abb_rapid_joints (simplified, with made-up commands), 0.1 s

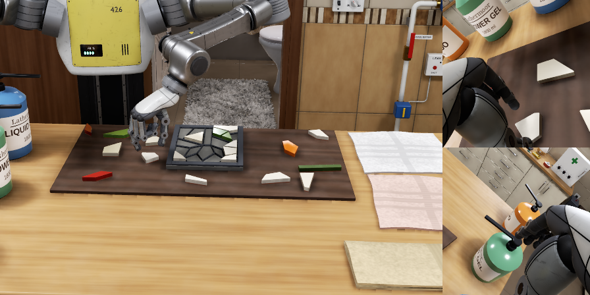R joints 90 69 -45 94 -100 96 -137, 614 -240 321, 0 0 -100, 100 0 0, 104, tips 9 -10 133, 25 112 135, 7 113 135, -11 113 131. L joints 91 60 -88 105 108 -42 -15, 654 113 55, -1 1 -100, -32 95 1, 26, tips 14 -21 134, 16 -80 136, 7 -47 80, -11 -43 71. Torso joints 616. Base. Camera 2103 88 733, -89 13 -43, 13 99 1
T_ROB_R: MoveAbsJ [90.1,69.5,-45.3,93.8,-100.2,96.2,-137.5], v10, fine, tool0;
T_ROB_R: g_MoveTo 103.7;
T_ROB_R: Set_thumb [8.8,-10.0,133.1];
T_ROB_R: Set_index [24.9,112.2,134.9];
T_ROB_R: Set_middle [6.5,112.7,135.3];
T_ROB_R: Set_ring [-11.4,113.1,131.3];
T_ROB_L: MoveAbsJ [90.7,59.9,-87.6,105.0,108.2,-41.6,-14.5], v10, fine, tool0;
T_ROB_L: g_MoveTo 26.4;
T_ROB_L: Set_thumb [13.7,-20.9,134.0];
T_ROB_L: Set_index [16.4,-80.0,135.8];
T_ROB_L: Set_middle [7.0,-47.1,79.9];
T_ROB_L: Set_ring [-10.7,-43.4,71.3];
Set_torso [616.0];
Set_base [0.0,0.0,0.0];

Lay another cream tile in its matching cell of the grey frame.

T_ROB_R: MoveAbsJ [90.1,69.5,-45.2,93.9,-100.2,96.2,-137.4], v10, fine, tool0;
T_ROB_L: MoveAbsJ [90.5,60.1,-87.6,105.3,107.7,-40.9,-14.3], v20, fine, tool0;
T_ROB_L: g_MoveTo 26.9;
T_ROB_L: Set_thumb [13.9,-21.1,134.4];
T_ROB_L: Set_index [16.3,-80.0,135.7];
T_ROB_L: Set_middle [7.0,-47.5,79.6];
T_ROB_L: Set_ring [-10.7,-43.3,70.8];
Set_base [0.1,0.1,0.0];
